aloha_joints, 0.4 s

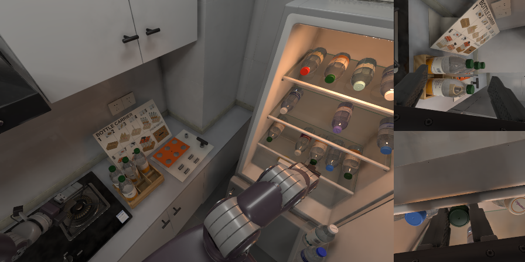R joints 94 79 34 42 -17 -61 7, 69 -840 991, 18 -98 -8, 98 19 0, 31. L joints 21 36 45 82 -77 -60 -97, 539 168 1080, 61 -67 -43, -6 -58 82, 94. Torso joints 883. Base. Head -36 46. Camera 6 -49 1760, 56 -41 -72, -59 -81 0
[0.360, 0.629, 0.787, 1.435, -1.344, -1.039, -1.698, 1.00, 1.646, 1.382, 0.588, 0.741, -0.298, -1.072, 0.129, 0.33, 0.883, 0.000, 0.000, 0.000, -0.629, 0.803]

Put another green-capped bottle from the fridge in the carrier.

[0.364, 0.631, 0.785, 1.433, -1.349, -1.041, -1.696, 1.00, 1.649, 1.048, 0.763, 1.000, -0.265, -1.145, 0.089, 0.23, 0.884, 0.000, 0.000, 0.000, -0.627, 0.803]
